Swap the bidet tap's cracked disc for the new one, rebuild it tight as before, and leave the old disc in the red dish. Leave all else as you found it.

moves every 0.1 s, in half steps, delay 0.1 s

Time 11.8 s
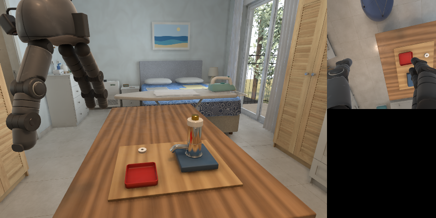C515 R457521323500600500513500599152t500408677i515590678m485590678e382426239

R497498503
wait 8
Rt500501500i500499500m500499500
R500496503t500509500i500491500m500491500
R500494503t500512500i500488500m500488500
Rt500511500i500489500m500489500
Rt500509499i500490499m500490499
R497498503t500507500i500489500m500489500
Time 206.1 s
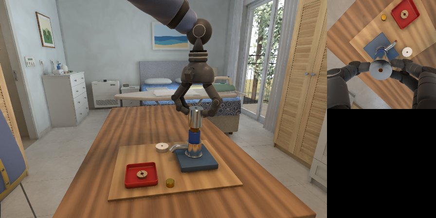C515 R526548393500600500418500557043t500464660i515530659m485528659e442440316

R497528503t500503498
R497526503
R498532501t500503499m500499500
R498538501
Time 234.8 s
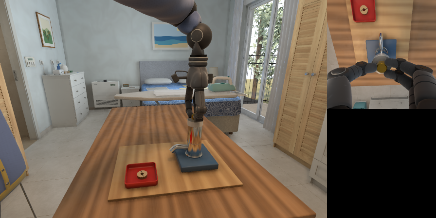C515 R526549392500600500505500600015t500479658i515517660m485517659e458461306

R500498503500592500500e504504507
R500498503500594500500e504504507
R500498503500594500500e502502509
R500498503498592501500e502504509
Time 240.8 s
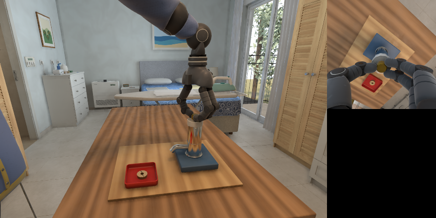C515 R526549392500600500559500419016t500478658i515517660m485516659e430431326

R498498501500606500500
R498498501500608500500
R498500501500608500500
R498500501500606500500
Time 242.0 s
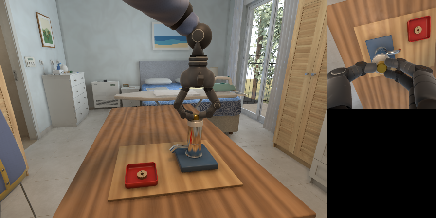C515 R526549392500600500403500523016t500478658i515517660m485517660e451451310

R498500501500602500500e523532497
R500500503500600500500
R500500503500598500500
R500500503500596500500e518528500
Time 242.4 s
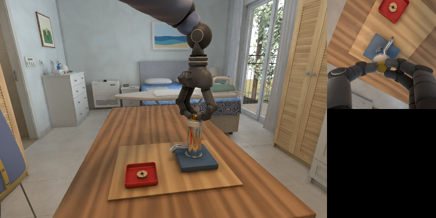C515 R526549392500600500446500584016t500479658i515517660m485517660e456457307

R500500503498594501500e509514505
R500500503500592500500e507508505
R500500503499592498500e504506505
R500500503499594498500e502506509
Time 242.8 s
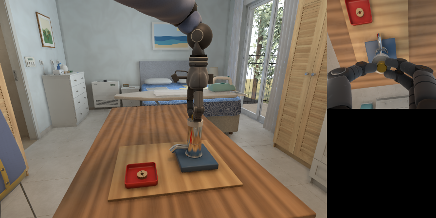C515 R526549392500600501515500599015t500479658i515517660m485516659e458461306

R500500503500592500500e502504509
R500498503500592500500e502504506
R500498503500592500500e504504507
R500500503500594500500e504504507
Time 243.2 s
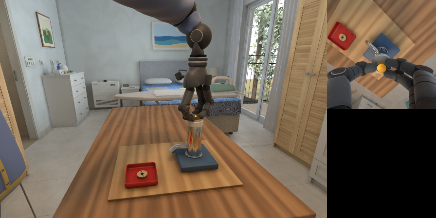C515 R526549392500600500576500565015t500478658i515517660m485516659e458461306

R500500503500576500500
R500498503500538500500e504504507
hold
hold
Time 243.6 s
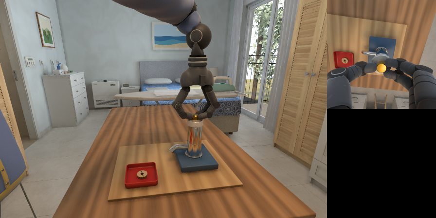C515 R526549392500600501598500518015t500478658i515516660m485516659e458461306

R500498503500496500500t500506497i500495498m500496499
Rt500502499i500498499m500499499e494492512
R500498503498496501500t500499500i500501500m500501500
R500498503500488500500t500498500i500502500m500503500
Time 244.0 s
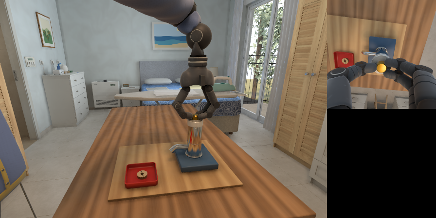C515 R526549392500600501598500518016t500478658i515516660m485516659e457460306

R500500503500452500500t500497500i500504500m500504500
R498498501500416500500t500496500i500505500m500505500e489480514
R498496504500400500500t500494500i500508500m500508500
R497496503499398498500m500507501
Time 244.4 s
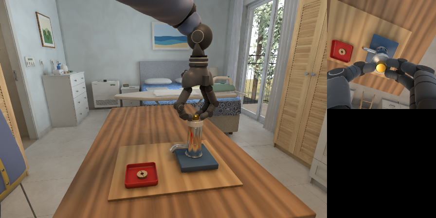C515 R526550392500600500587500550023t500474659i515520660m485519659e455457308

R497498503500398500500t500499500e477474516
R498496501500398500500
R496496501500398500500t500502500
R497498503502396499500e478474518
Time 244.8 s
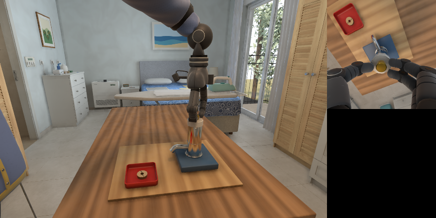C515 R526549392499600500527500596032t500471659i515526660m485526660e450450311

R498498501502394499500
R498496501499394498500
R497496503499394498500e473472527
R497496503500394500500
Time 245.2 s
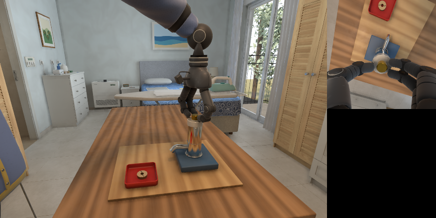C515 R526549392500600500449500586032t500472659i515526660m485526660e444443315

R498496501500394500500e472474526
R498498501502394499500
R497498503502394499500
R497498500500394500500e471480531
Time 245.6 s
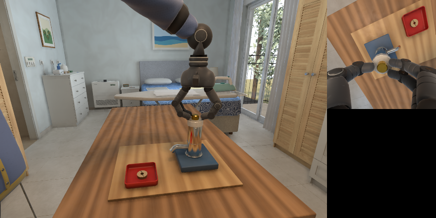C515 R526549392500600500402500522032t500472659i515526660m485526660e437436320

R498496501500398500500
R497496503502404499500
R496496501502408499500e487492516
R497498503500408500500e498500510
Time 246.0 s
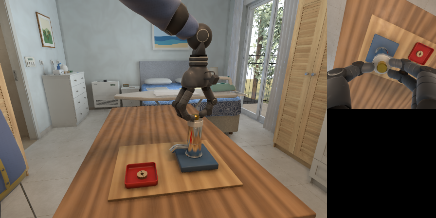C515 R526549392500600500415500448032t500472659i515526660m485526660e430431327

R498498501500408500500e505504503
R498498501502408499500e507506499
R498496501502408499500e506506498
R497496503500408500500e507506502
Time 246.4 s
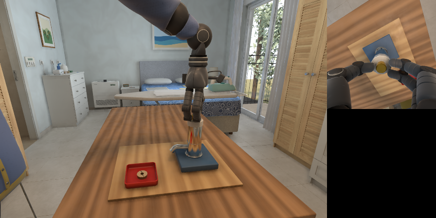C515 R526549392500600500469500405032t500472659i515526660m485526660e429430327

R497498503499408498500e508506504
R497498503499408498500e507506502
R498498501500408500500e507506502
R498498501500420500500e507506502
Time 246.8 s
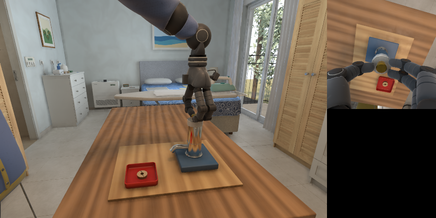C515 R526549392500600500538500407032t500472659i515526660m485526660e429430327

R497498503500454500500
hold
hold
hold
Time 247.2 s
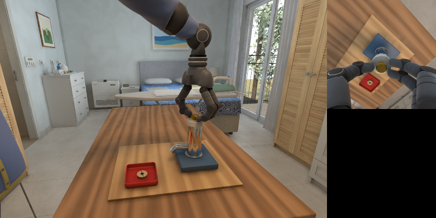C515 R526549392500600500570500428032t500472659i515526660m485526660e429430327

Rt500506500i500495500m500494500
Rt500505500i500496500m500496500
Rt500502499i500499500m500498499
Rt500502500i500496500m500496500
Rt500498500i500496500m500495500
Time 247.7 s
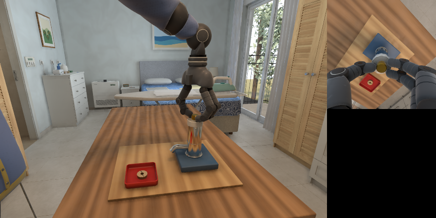C515 R526549392500600500570500428024t500476658i515523660m485522660e429430327

hold
Ri500495500m500495500
Rt500501500i500499500m500499500
Rt500504499i500499500m500498499
Rt500507498i500497499m500496498
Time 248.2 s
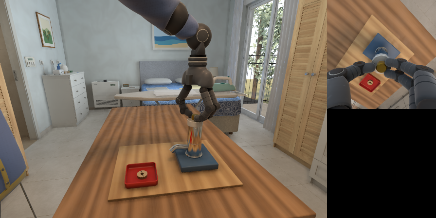C515 R526549392500600500569500428020t500474659i515517660m485517660e429430327

Rt500508497i500496498
Rt500504498i500498498m500497498
R498496501500514500500t500505498i500497499m500495498
R498496501500554500500
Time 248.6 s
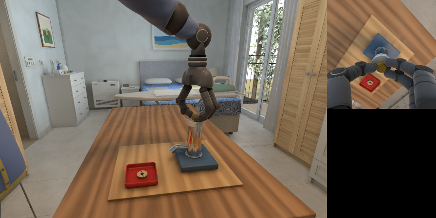C515 R526549392500600500569500427016t500478658i515517659m485517660e429430327

R498498501500590500500
R498498501500604500500t500506498i500496499m500494498
R498498501500606500500i500496498
R498498501500608500500t500507497i500496498m500493497
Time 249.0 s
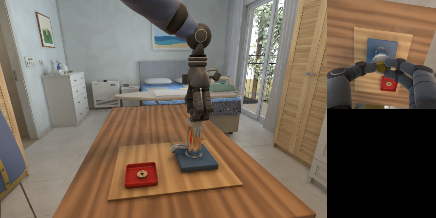C515 R526549392500600500509500400016t500478659i515516660m485516660e434434322

R498498501500608500500
R500498503500606500500
R500498503500606500500
R498500501500606500500
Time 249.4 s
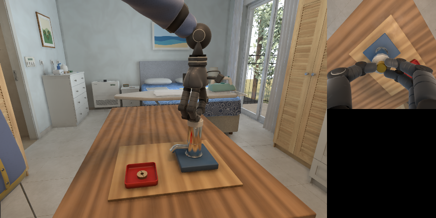C515 R526549392500600500434500425016t500478659i515516660m485517660e441440316

R498498501500608500500
R500498503500608500500
R500500503500606500500e531538493
R500500503500604500500
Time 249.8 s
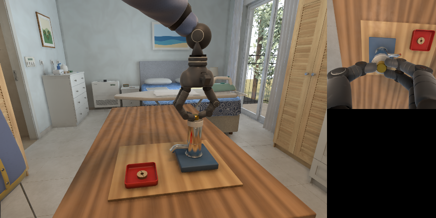C515 R526549392500600500400500497016t500478659i515517660m485517660e449448311

R498500501500602500500
R498498501500602500500e525534495
R500498503500602500500
R500500503500600500500
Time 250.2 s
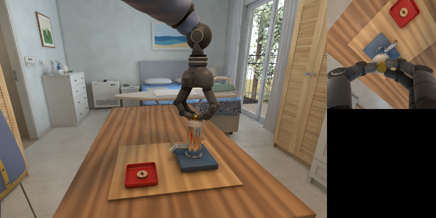C515 R526549392500600500427500568016t500478658i515517660m485517660e454455308

R500500503500598500500e520530499
R500500503500596500500
R500500503498594501500e508514506
R500498503498592501500e502504512
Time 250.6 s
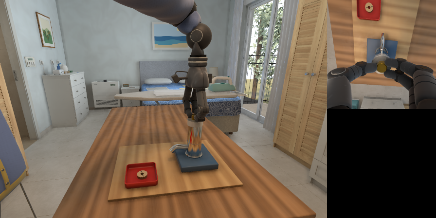C515 R526549392500600501493499600016t500478658i515517660m485517660e458461306

R500498503499592498500e502504509
R501498502500592500500e502504506
R501498502500592500500e502504506
R501498502500594500500e504504507
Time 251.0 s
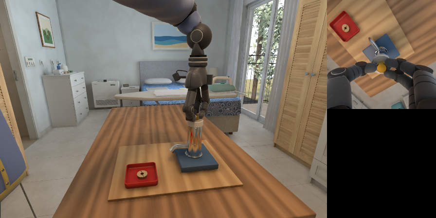C515 R526549392500600501559500581016t500478658i515517660m485516660e458461306

R501498502500594500500e502504509
R501498502500592500500e502502509
R501498502500568500500
R500498503500530500500
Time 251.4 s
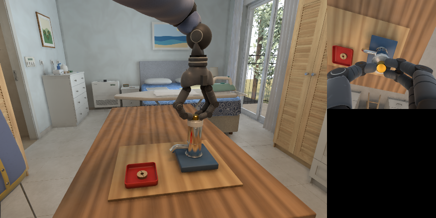C515 R526549392500600500597500525016t500478659i515516659m485516660e458461306

hold
hold
Rt500505498i500497499m500495498e496492511
R500498500500496500500t500502499i500499499m500499499
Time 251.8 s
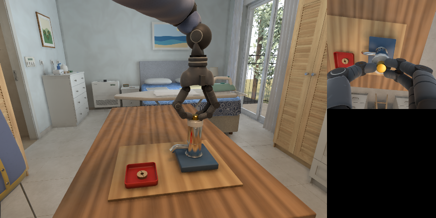C515 R526549392500600500598500518016t500478659i515516659m485516660e458461306

R498498501500494500500t500499500i500501500m500501500
R501498502500488500500t500498500i500502500m500503500e496496511
R500498503500454500500t500496500i500504500m500504500
R497498503500416500500t500496500i500506500m500506500
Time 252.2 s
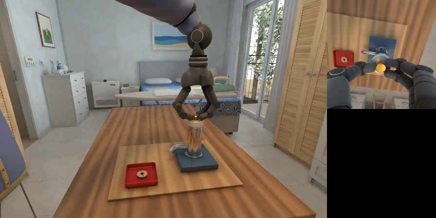C515 R526549392500600500597500526020t500475659i515517660m485517660e457459307

R497498503500398500500t500494501i500508500m500508500e483476517
R497496503499398498500t500497500m500507500
R497496503499398498500t500500499
R498496501500398500500t500502499e480474519
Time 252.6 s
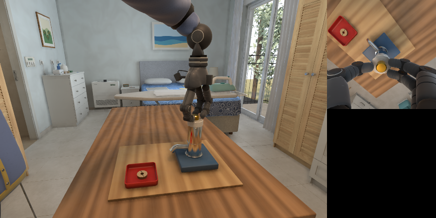C515 R526549392500600500553500585032t500470659i515525660m485525660e453453309

R498498501500398500500
R498496501500396500500i500501500e475470520
R497498503500394500500
R497496503502394499500
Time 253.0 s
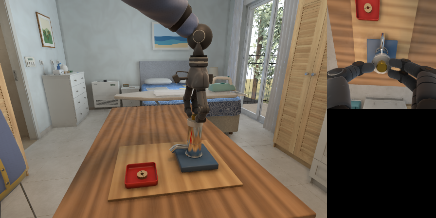C515 R526549392500600500477500597032t500472658i515526660m485527660e447447313

R498498501502394499500e472474523
R497496500500394500500
R497496503499394498500
R498496501502394499500
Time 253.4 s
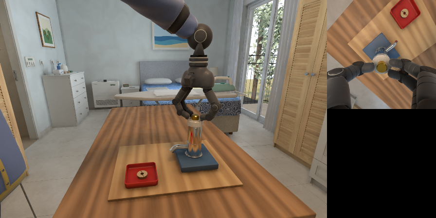C515 R526549392499600500414500551032t500472658i515527660m485527660e440440318

R497498503502394499500
R498498501500394500500e470476532
R498496501500398500500
R497496503502402499500
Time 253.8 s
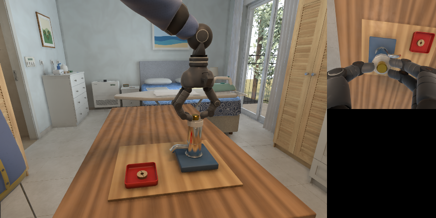C515 R526549392499600500404499473032t500472658i515527660m485527660e433434324

R496498501502408499500e489494514
R497498500502408499500e498502507
R498496501500408500500e504506502
R498496501500410500500e508506501
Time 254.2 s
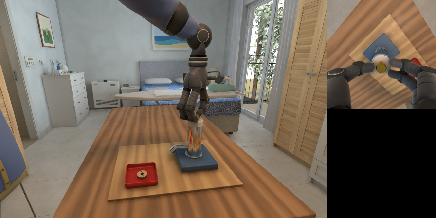C515 R526549392500600500446500416032t500472658i515527660m485527660e429431327

R498498504500408500500e508506501
R497498503502408499500e506506501
R497498503500408497500e506506501
R498496501499408498500e507506502
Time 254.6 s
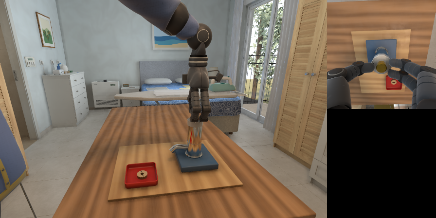C515 R526549392500600500512500401032t500472658i515527660m485527660e429431327

R498498501500408500500e508506504
R498498501500420500500e505506503
R497498503500454500500
hold
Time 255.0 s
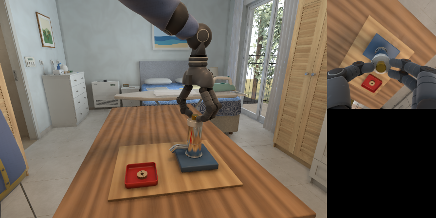C515 R526549392500600500568500427032t500472658i515527660m485527660e429430327

hold
R498498501500500500500t500502500i500499500m500498500
Rt500510500i500490500m500490500
Rt500501500i500499500m500499500
Rt500503499i500497499m500497499
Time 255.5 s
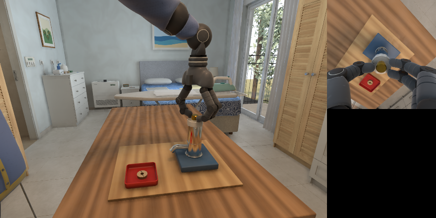C515 R526549392500600500570500428027t500475658i515525660m485524660e429430327

Rt500504497i500498498m500498498
Rt500508496i500495497m500495497
Rt500507497i500496498
Rt500508497i500495499m500495498
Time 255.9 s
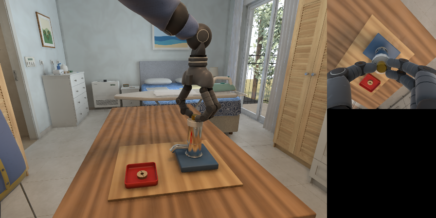C515 R526549393500600500570500428020t500478657i515520658m485520659e429430327

hold
Rt500507497i500496500m500496499
R499496498500502500500t500508496m500495499
R499496498500532500500i500496499
R500498500500576500500t500509496m500494498
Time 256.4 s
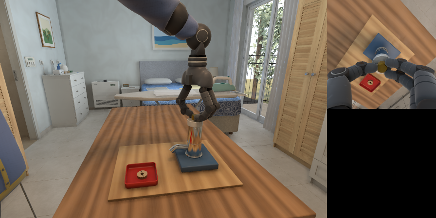C515 R525549393500600500569500428016t500479658i515517658m485518658e429430328

R500498497500602500500i500495498
R499498498500608500500
R499498498500608500500
R499498498500608500500
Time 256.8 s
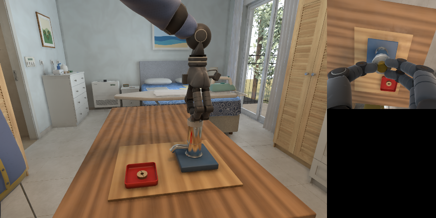C515 R526549393500600500510500400016t500479658i515517658m485518659e435434322

R499498498500610500500
R497498500501608502500
R497498500500608500500
R497500500500608500500
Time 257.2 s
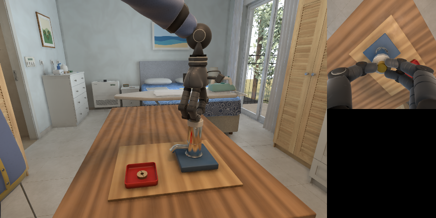C515 R526549392500600500434500425016t500479658i515517659m485518659e442441316

R496500501500608500500
R496500501500606500500
R497500503500604500500e529536492
R497500503500604500500
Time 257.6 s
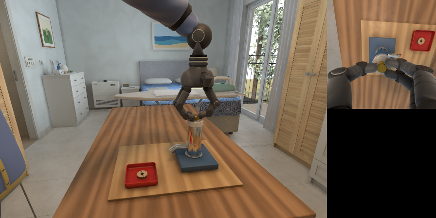C515 R526549392500600500400500497016t500479658i515517658m485518659e449449311

R497500503500604500500
R497500503500602500500
R498500504500600500500e520530499
R498500504498598501500
